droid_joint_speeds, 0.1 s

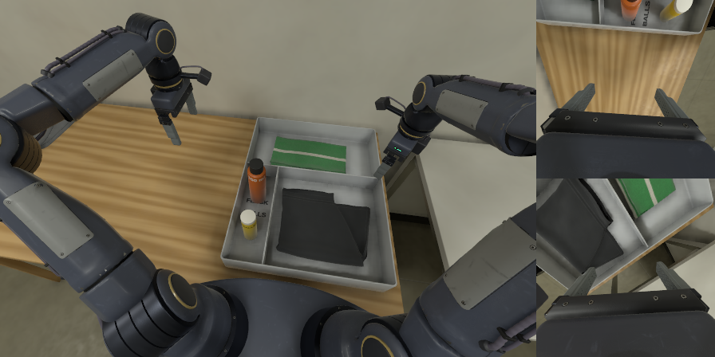R joints -15 25 -19 92 -14 59 -55, 503 -256 272, 10 0 -99, 85 -52 9, 110. L joints 43 38 70 79 -54 95 -68, 497 299 331, 0 0 -100, -100 4 0, 110. Torso joints 575. Base. Head 8 55. Camera 45 11 778, 57 8 -82, 14 -99 0

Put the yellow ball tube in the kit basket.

[0.00, 0.00, 0.00, 0.00, 0.00, 0.00, 0.00, 0.00, -0.03, 0.02, -0.02, -0.05, -0.01, 0.01, -0.02, 0.00, 0.000, 0.000, 0.000, 0.00, 0.00, 0.00]
